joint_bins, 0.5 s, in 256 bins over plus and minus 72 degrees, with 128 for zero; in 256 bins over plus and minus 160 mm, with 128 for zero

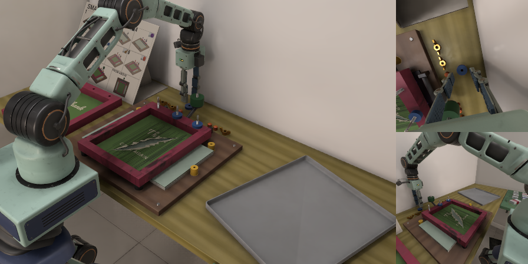R joints -10 58 -6 58 5 64 -85, 681 78 862, 1 0 -100, 100 -1 1, 47. Torso joints 324. Base. Camera -386 -770 1621, 66 50 -56, 62 -79 3

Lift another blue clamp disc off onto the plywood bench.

129 108 128 142 126 134 127 88 128 128 128 128
